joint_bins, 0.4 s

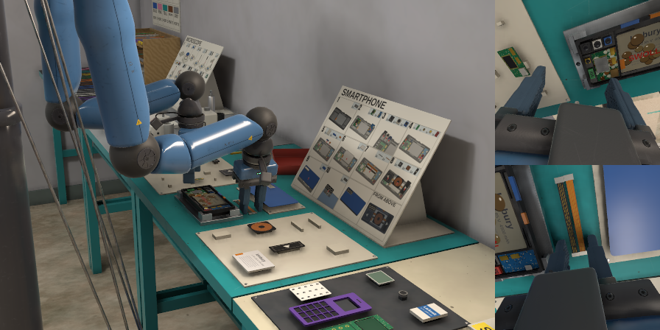R joints -14 2 97 13 -95 -74, 437 -74 13, 0 23 -97, 100 -1 0, 28. L joints -25 -9 117 0 -109 -3, 346 89 61, -1 0 -100, -48 -88 0, 84. Torso joints 702. Base. Camera -170 -1396 585, 39 87 -31, 91 -41 0

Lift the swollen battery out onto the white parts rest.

128 130 144 130 110 132 77 128 128 128 128 128 128 229 128 128 128 128
